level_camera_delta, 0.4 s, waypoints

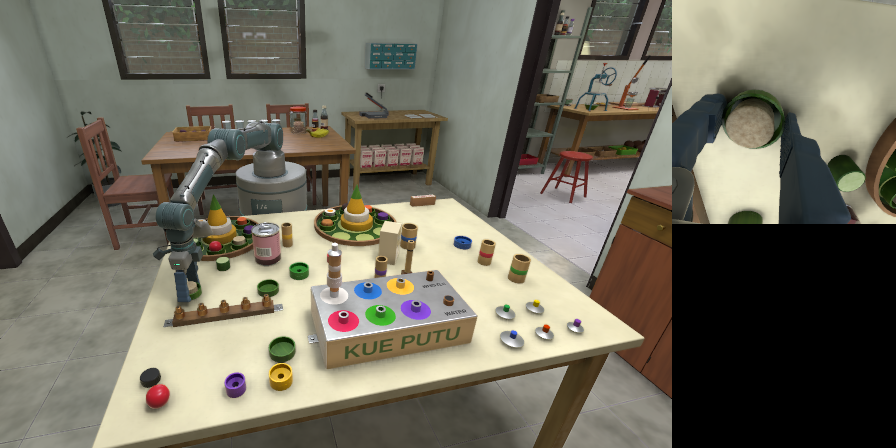R -442 673 907, 0 100 10, 0 -10 100, 68. Base. Camera 694, 1 45 89, 100 -1 0

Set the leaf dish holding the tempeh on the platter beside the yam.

R588388554499462500499 B500500500
